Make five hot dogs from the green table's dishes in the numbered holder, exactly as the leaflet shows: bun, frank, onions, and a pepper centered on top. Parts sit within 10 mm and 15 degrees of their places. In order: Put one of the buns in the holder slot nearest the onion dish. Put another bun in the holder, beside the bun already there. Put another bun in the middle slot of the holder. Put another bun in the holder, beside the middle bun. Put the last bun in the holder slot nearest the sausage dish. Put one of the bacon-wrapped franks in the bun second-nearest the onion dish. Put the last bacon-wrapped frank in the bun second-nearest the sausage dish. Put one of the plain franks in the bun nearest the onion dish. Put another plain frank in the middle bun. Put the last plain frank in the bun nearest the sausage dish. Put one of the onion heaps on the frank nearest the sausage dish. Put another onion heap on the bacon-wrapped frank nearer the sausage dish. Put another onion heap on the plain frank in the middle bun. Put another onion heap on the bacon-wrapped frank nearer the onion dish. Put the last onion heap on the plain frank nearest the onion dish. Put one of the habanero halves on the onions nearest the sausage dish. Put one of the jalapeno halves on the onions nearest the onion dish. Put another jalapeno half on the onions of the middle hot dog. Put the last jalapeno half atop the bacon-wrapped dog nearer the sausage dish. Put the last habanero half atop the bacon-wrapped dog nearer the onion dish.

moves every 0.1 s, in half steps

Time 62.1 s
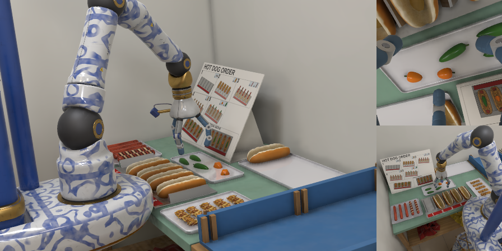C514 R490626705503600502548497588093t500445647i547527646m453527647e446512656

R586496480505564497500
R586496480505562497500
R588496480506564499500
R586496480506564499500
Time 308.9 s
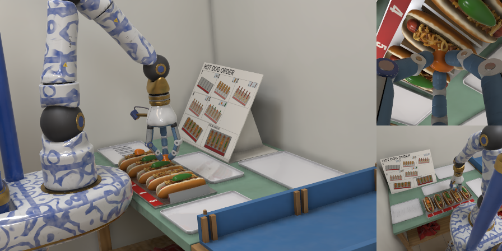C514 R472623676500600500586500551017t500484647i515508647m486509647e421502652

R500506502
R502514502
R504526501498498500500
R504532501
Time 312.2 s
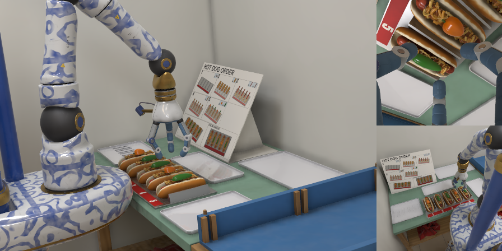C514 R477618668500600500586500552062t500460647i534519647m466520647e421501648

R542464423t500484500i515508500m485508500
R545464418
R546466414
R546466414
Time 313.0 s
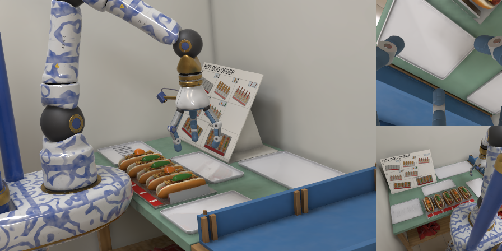C514 R496604633500600500586500552090t500447647i546526647m454526647e426501645

R525482455
R516490470
R507494486
hold
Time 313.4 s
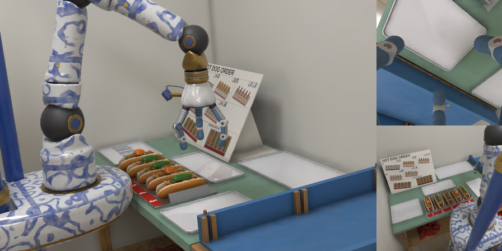C514 R499601628500600500586500552090t500447647i546526647m454526647e429502647

R500500500
hold
hold
hold
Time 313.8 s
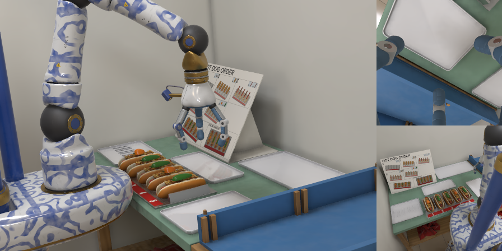C514 R499602627500600500586500552090t500447647i546526647m454526647e429502647

hold
hold
hold
hold
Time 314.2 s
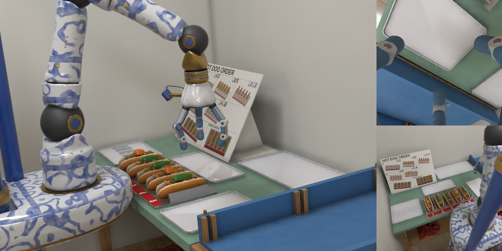C514 R499602627500600500586500552090t500447647i546526647m454526647e429502647

done
